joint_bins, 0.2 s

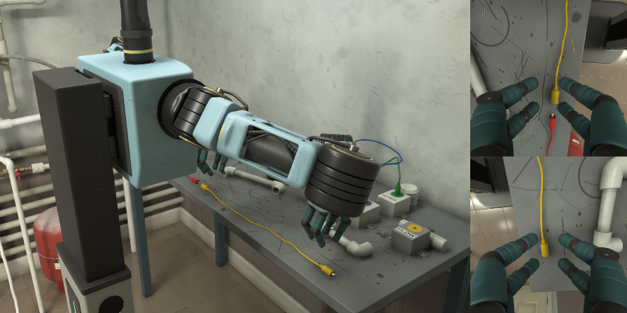R joints 56 77 -76 127 -105 77 -125, 356 -273 934, -1 6 -100, 100 -9 -2, 24, tips 19 -20 131, 19 20 131, -19 20 131, -19 -20 131. L joints 101 68 -126 130 -102 60 -114, 353 216 932, 3 -13 -99, -100 -6 -3, 24, tips 19 20 131, 19 -20 131, -19 -20 131, -19 20 131. Torso joints 775. Base. Camera -327 -917 1511, 52 77 -38, 82 -57 -2

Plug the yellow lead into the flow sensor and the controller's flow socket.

124 127 124 130 117 127 128 55 128 128 128 128 128 128 128 128 128 128 128 128 119 121 130 126 121 136 131 55 128 128 128 128 128 128 128 128 128 128 128 128 127 128 128 128
